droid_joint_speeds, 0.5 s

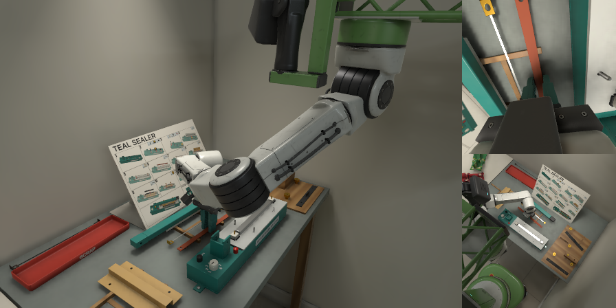R joints -72 66 110 102 -61 -77 57, 701 87 24, 0 0 -100, -100 7 0, 19. Torso joints 481. Base. Camera 208 762 617, 49 -79 -37, -84 -54 3

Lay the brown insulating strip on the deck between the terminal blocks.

[0.00, 0.03, -0.03, 0.05, -0.03, -0.04, -0.02, 1.00, 0.000, 0.000, 0.000, 0.000]
